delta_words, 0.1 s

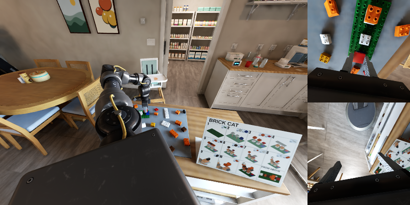R 340 321 -83, 0 100 0, -39 0 92, 110. L -71 615 661, 0 100 0, -5 0 100, 31. Base. Head 67 39. Camera 690, 0 63 78, 100 0 0

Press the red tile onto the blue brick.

R right 0 L right 13 down 10 away 9 tipaway 0 close 31 B500500500
